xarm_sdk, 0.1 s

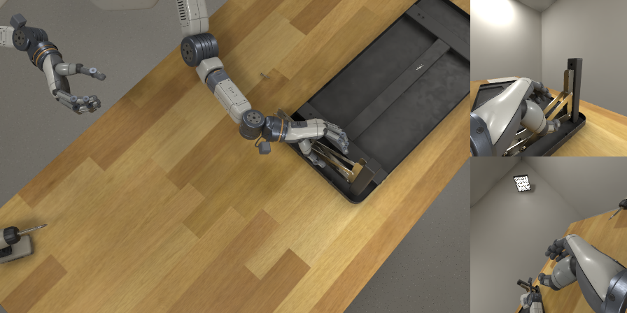R 466 -1 308, 22 98 0, 98 -22 0, 40, tips 15 19 124, 21 74 125, 4 75 126, -12 75 122, -28 77 109. L 574 543 87, 52 63 -59, 36 -78 -52, 51, tips 15 -14 124, 21 -80 125, 4 -80 125, -12 -81 122, -28 -83 109. Camera 956 315 1205, -33 -2 -94, 4 100 -3
right.set_servo_cartesian([466.4, -1.1, 308.2, 94.2, -89.8, 163.3])
right.set_gripper_position(355)
right.move_thumb(15.1, 19.4, 124.4)
right.move_index(20.8, 74.3, 125.1)
right.move_middle(4.0, 74.7, 125.7)
right.move_ring(-12.2, 75.0, 121.7)
right.move_little(-27.6, 76.8, 109.3)
left.set_servo_cartesian([573.7, 542.6, 87.3, -138.5, -38.6, -4.2])
left.set_gripper_position(454)
left.move_thumb(14.9, -13.8, 124.1)
left.move_index(20.7, -80.1, 125.5)
left.move_middle(4.3, -80.0, 125.3)
left.move_ring(-12.2, -80.6, 121.7)
left.move_little(-27.7, -82.8, 109.4)

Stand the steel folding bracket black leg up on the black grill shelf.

right.set_gripper_position(357)
right.move_thumb(15.2, 19.1, 124.4)
right.move_index(21.3, 74.3, 125.2)
right.move_middle(3.3, 74.4, 125.3)
right.move_ring(-12.3, 75.3, 121.6)
right.move_little(-27.5, 77.5, 109.3)
left.set_servo_cartesian([573.7, 543.2, 86.8, -139.3, -39.1, -3.7])
left.set_gripper_position(466)
left.move_thumb(15.0, -12.9, 124.1)
left.move_index(20.7, -80.7, 125.5)
left.move_middle(4.4, -80.5, 125.3)
left.move_ring(-12.2, -81.2, 121.7)
left.move_little(-27.6, -83.2, 109.4)
